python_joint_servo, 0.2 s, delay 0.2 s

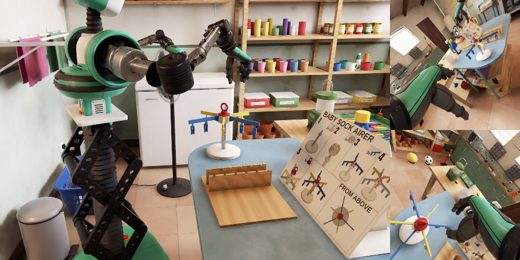R joints 67 79 -47 117 73 -79 36, 463 -320 339, -1 1 -100, 100 1 -1, 46, tips 15 16 124, 23 77 125, 7 77 125, -10 40 66, -21 39 59. L joints 56 61 -40 94 112 -72 -46, 495 222 306, 8 -25 -97, -33 91 -26, 96, tips 15 12 123, 21 -106 124, 4 -106 125, -13 -107 122, -28 -104 102. Torso joints 367. Base. Camera -305 -1292 585, 48 81 -35, 86 -51 -1
right.servo_j([1.173, 1.373, -0.827, 2.047, 1.281, -1.378, 0.625])
right.gripper.move(0.046)
right.move_thumb(0.015, 0.016, 0.124)
right.move_index(0.023, 0.077, 0.125)
right.move_middle(0.007, 0.077, 0.125)
right.move_ring(-0.010, 0.040, 0.066)
right.move_little(-0.021, 0.039, 0.059)
left.servo_j([0.982, 1.061, -0.693, 1.641, 1.947, -1.264, -0.807])
left.gripper.move(0.096)
left.move_thumb(0.015, 0.012, 0.123)
left.move_index(0.021, -0.106, 0.124)
left.move_middle(0.004, -0.106, 0.125)
left.move_ring(-0.013, -0.107, 0.122)
left.move_little(-0.028, -0.104, 0.102)
torso.move(0.367)
base.move(0.000, 0.000, 0.000)

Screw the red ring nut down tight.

finish()
